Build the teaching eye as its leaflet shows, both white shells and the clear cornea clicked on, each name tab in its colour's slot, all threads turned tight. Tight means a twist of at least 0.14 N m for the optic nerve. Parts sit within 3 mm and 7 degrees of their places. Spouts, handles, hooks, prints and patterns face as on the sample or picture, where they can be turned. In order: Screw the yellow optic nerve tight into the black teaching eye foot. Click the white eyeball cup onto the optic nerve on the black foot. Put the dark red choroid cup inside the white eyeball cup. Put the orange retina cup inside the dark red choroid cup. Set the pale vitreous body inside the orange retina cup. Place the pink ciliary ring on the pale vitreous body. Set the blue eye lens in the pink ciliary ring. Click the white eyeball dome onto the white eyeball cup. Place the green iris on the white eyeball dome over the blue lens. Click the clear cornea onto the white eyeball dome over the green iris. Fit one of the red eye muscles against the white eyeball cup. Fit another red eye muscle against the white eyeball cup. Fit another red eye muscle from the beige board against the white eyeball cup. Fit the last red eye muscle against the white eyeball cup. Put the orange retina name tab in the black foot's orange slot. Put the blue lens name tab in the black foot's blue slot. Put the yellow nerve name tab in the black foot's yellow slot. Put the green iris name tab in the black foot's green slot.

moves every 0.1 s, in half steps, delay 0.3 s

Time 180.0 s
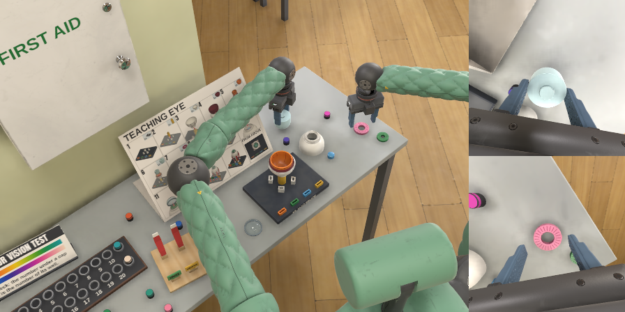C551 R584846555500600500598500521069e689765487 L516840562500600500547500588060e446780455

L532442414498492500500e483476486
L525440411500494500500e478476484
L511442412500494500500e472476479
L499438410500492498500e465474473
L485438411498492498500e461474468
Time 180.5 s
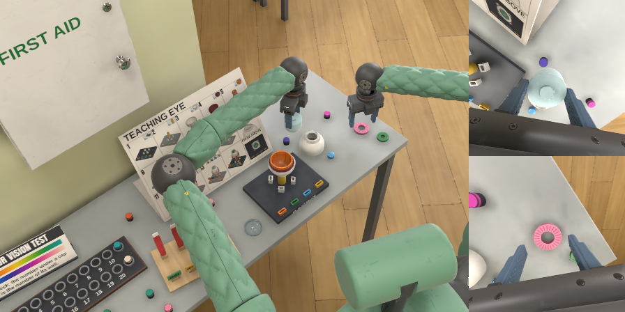C551 R584846555500600500598500521069e689765487 L524824542500600500542500591060e438769449

L471440414498494500500e456478464
L462442417500494500500e452478459
L454448420500492500500e447482455
L450456423498492500500e447488453
L457480432e456500462
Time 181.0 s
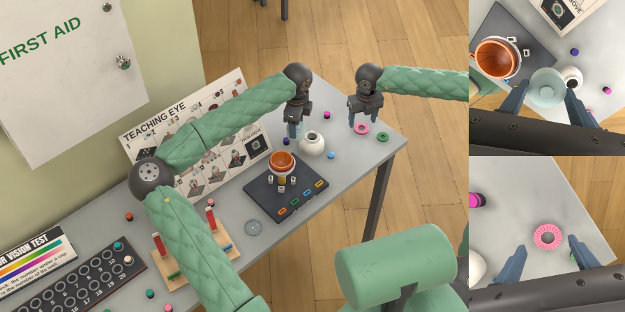C551 R584846555500600500598500521069e689765487 L523810519500600500536500593060e425760438

L467502447500498500500e465514473
L481516470500498500500e479518488
L490520485e492516499
L497510494
hold
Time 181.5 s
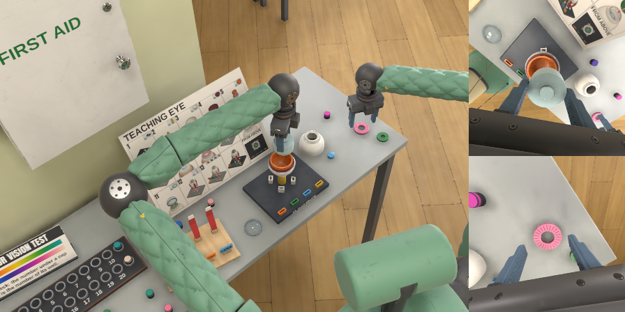C551 R584846555500600500598500521069e689765487 L513803501500600501532500595060e412757425

hold
hold
hold
L500502498500500498500
L498510498
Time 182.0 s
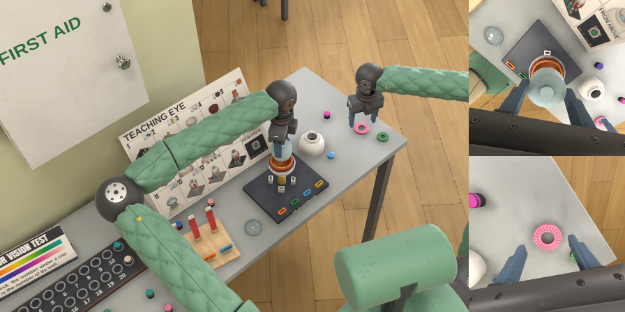C551 R584846555500600500598500521069e689765487 L511806499500600500531500595060e410758424

L498522498
L500530496
L500538496
L498538498
L498528498e503520510
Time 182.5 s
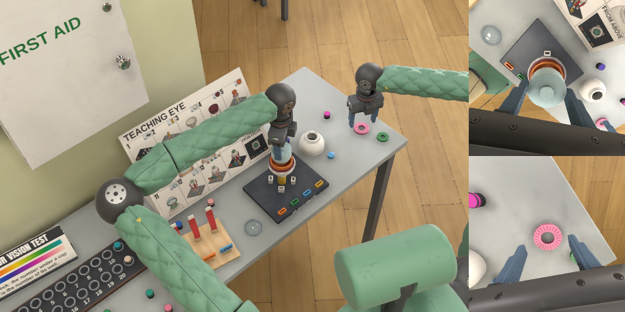C551 R584846555500600500598500521069e689765487 L511810499501600500531500595060e409760424

L500516496e503514508
L500508496e503514508
L500506498e503514508
L498502498e505508508
hold
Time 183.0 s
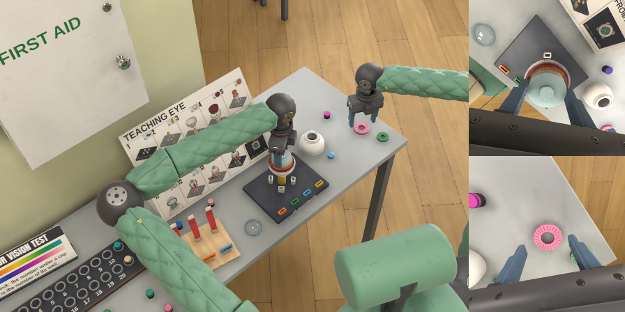C551 R584846555500600500598500521069e689765487 L511819499501600500531500595060e408764425

hold
hold
R500506498 L500498496500500500511
R500516498
R500526498
R500530498502502500500e487512511
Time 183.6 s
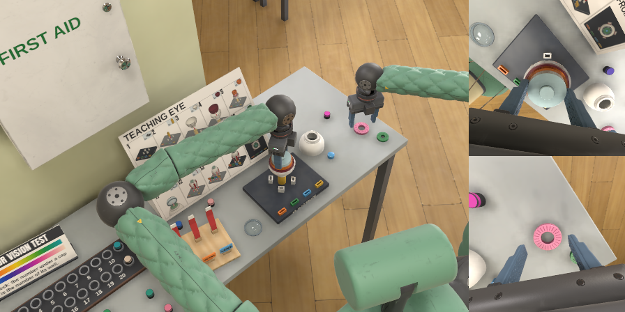C551 R584846555500600500598500521069e689765487 L511820499501600500531500595060e408765425

R500524498e485508512
R500512498500500500478e487510511 L498494498
R500504498e489506509 L498482498
L492472499
L464462502500496500500
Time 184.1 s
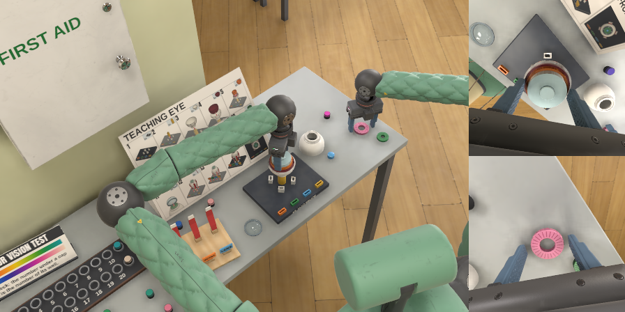C551 R584853555500600500598500521069e688767488 L511820499501600500531500595071e408765425

L430458507500492500500e473494471
L404462509500490500500e462494458
R500496496502500500493 L395468510500488500500
R500496498502500500504 L389472513500486500500
R500494498 L393474513500488500500e468508463
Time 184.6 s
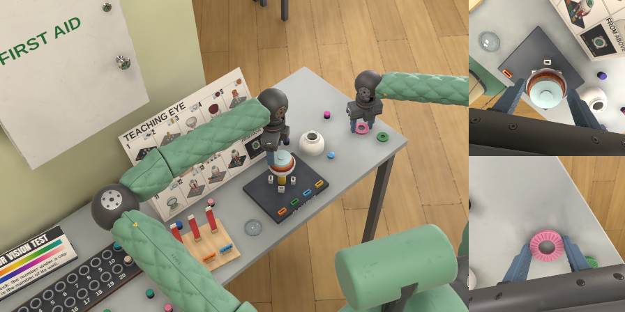C551 R584854555500600500598500521051e688767488 L504813500500600500528500596071e405763420

R500486498 L397478512500488502500e470504463
R495476494 L409484511502490502500e477508472
R480460482500498500500 L434498506500492502500e484514483
R459446468 L464508502500496500500e494514497
R439442454500496500500 L486508499
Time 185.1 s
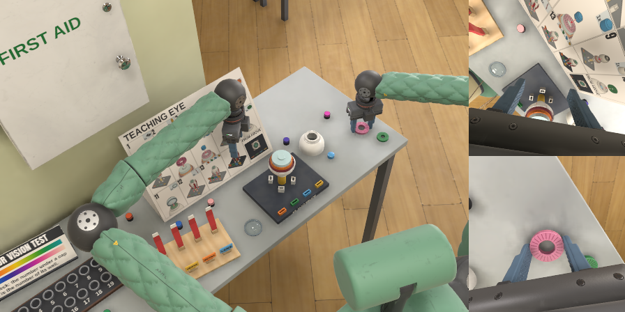C551 R584853555500600501598500521051e688767488 L475806504501600500517500598071e394762407

R426444443
R422448439498496500500e446470523
R420448438498494500500e446466521
R420446438500494500500e442468522
R420448438500494500500e440470522
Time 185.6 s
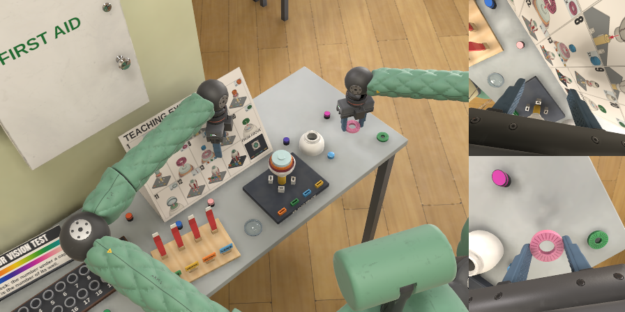C551 R572841546500600501597500523051e684761489 L465807505500600500514500599071e391764403

R417446436500494500500e434468523
R418446438500494500500e432468521
R418446438500494502500e430466519
R420450440500494502500e427468517
R420448438500494500500e425468515
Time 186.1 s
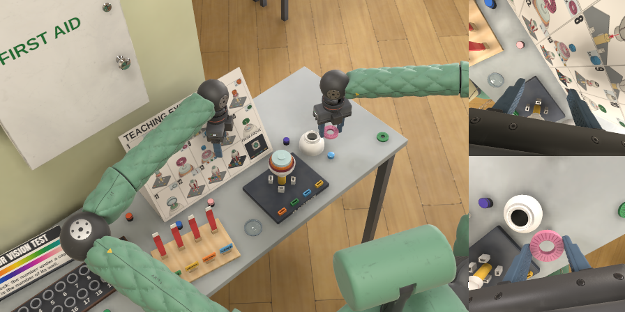C551 R551828529500600501596500528051e670751493 L466807505500600500514500599071e391764403

R417448436500494500500e421472516
R418452438498494500500e419470514
R422462439498494500500e419472512
R428480445500494500500e423484512
R439498452e431496513
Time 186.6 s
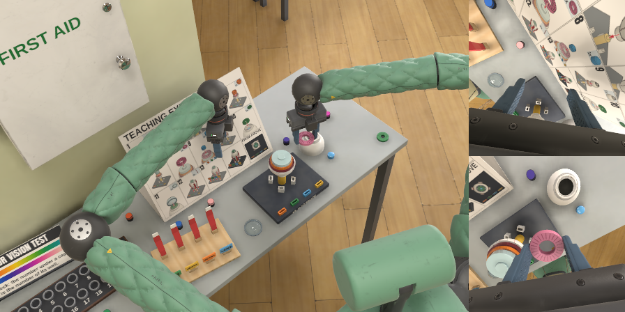C551 R529814513500600501594500534051e653740495 L466807505500600500514500599071e391764403

R463514469e455506512
R485520485
R500514496
hold
hold
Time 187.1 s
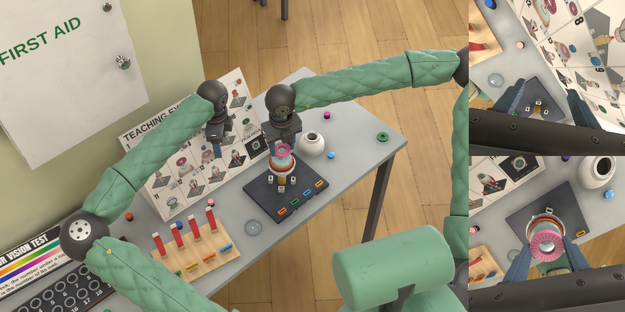C551 R511811500500600500593499537051e636734497 L465807505500600500514500599071e391764403

hold
hold
hold
L504498500
R504498500
hold
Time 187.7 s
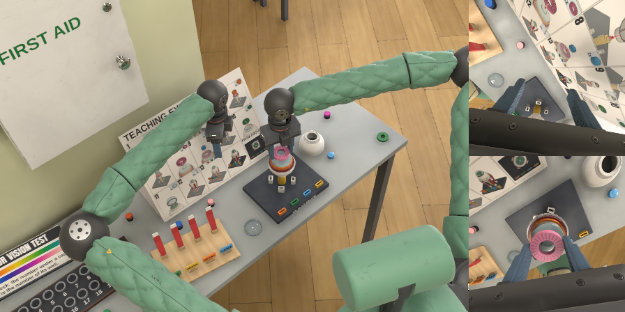C551 R511813499500600500593500537051e635735497 L465807505500600500514500599071e391764403

hold
hold
R502504498
R502508496
R502510498498500500500
R502510498
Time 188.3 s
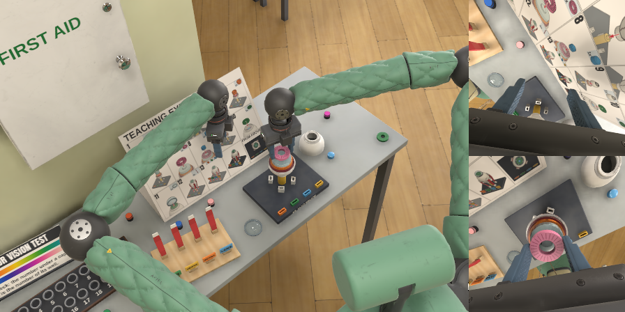C551 R511813499500600500593500537051e636735497 L466807505500600500514500599071e391764403

R502510498
R502508498
hold
hold
hold
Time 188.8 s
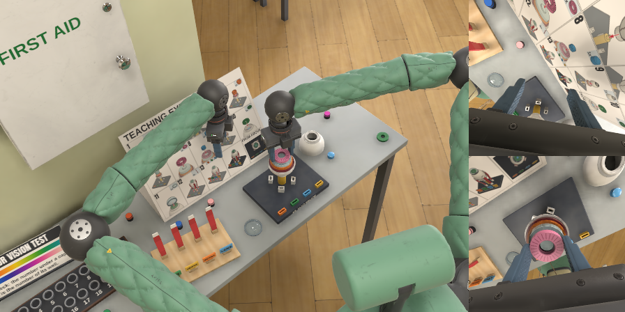C551 R511817499500600499593500537051e636737498 L466807505500600500514500599071e391764403

R502498498500500500512
hold
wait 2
R502490500
R502480500
R513468505
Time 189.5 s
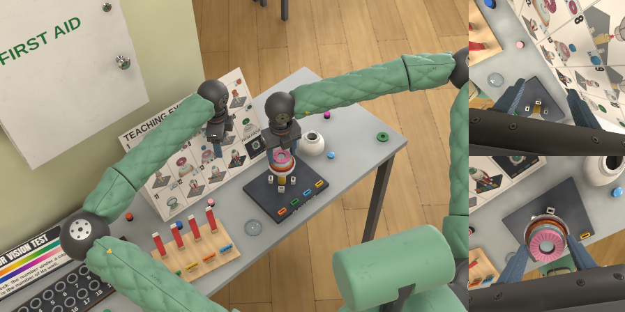C551 R511817499500600499593500537063e635738498 L466807505500600500514500599071e391764403

R527460513500498500500e523496494
R551464527500496500476e543502492
R574480541502494500500e564518494 L504496498
R585498550500494502500e572532495
R590508553500492500500e574536495
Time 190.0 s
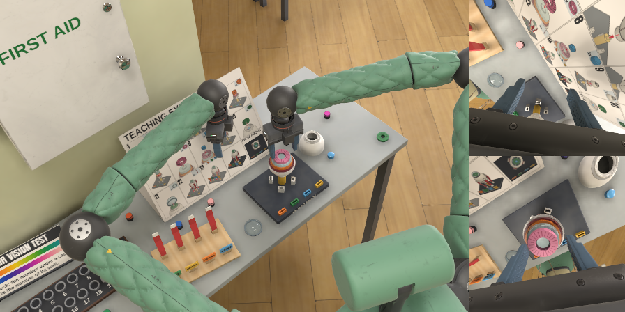C551 R514812501500600499593500538063e639736497 L466807505500600500514500599071e391764403

R589518551500492500500e570540493
R585528548502492500500e564542494
R577542543502492500500e552546497
R568556540500492500500e544548500
R555572533500492498500e531550505
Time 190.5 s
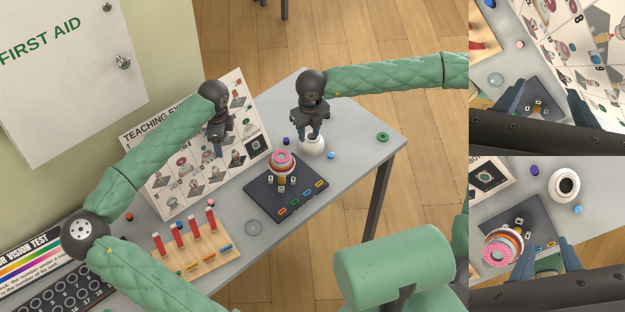C551 R535812514499600500590501544039e660742494 L466807505500600500514500599071e391764403

R543584526502492498500e519550510
R528588515502492500500e507546513
R515582507500494500500e498542516
R508566501500496500500e490536517
R502542498e487522513
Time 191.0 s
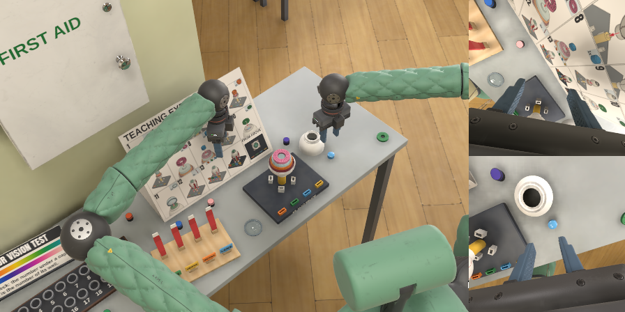C551 R552829525500600500586500550039e673754492 L466807505500600500514500599071e391764403

R500520498
R498506498
hold
hold
hold
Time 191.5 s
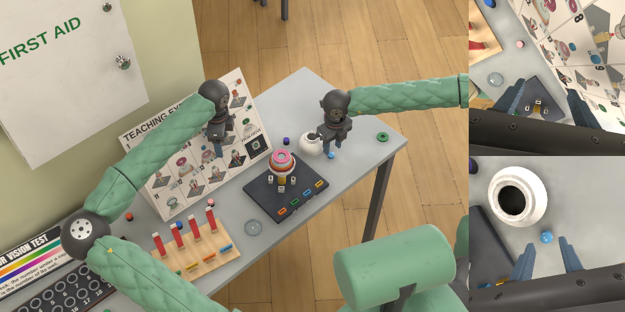C551 R555845526500600500585500553039e674760494 L466807505500600500514500599071e391764403

hold
R498496496
hold
R498496496
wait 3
R500506498
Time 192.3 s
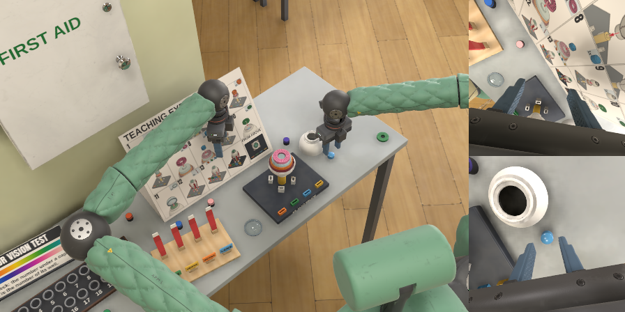C551 R554845526499600500585500553039e674760494 L466807505500600500514500599071e391764403

R500516498
R500524498
R498528498
R498524498
R500514498
R500506498
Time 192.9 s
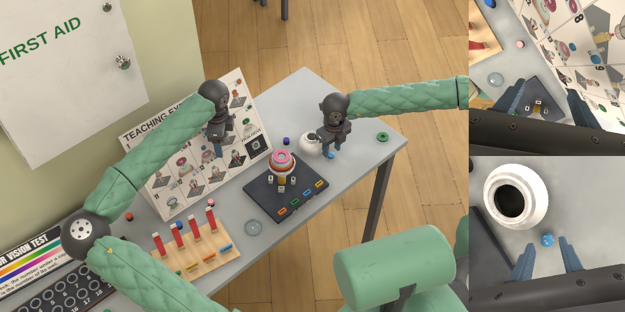C551 R554849526500600500585500553039e674762495 L466807505500600500514500599071e391764403

hold
hold
R500496498500500500478
hold
hold
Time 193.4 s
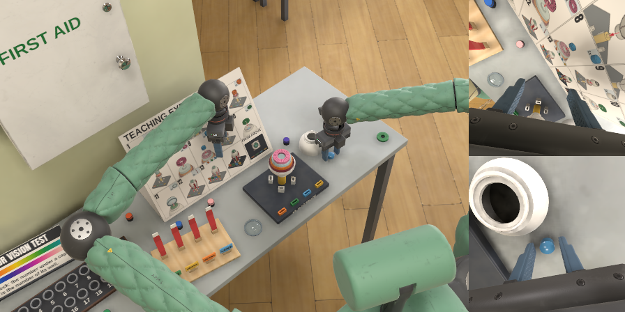C551 R554853526499600500585500553039e673764496 L466807505500600500514500599071e391764403

R500496496
R500494496
R500486498502500500493
R498476498502500500504e488488503
R493454495
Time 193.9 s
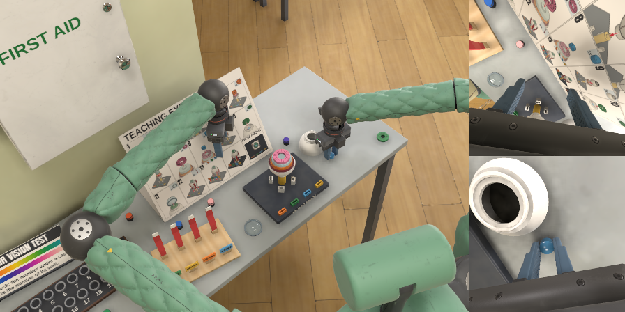C551 R554853526499600500585501553022e673764496 L466807505500600500514500599071e391764403

R485434489
R470418481
R455412470e459462508
R444416463e447456509
R438422460e441460512
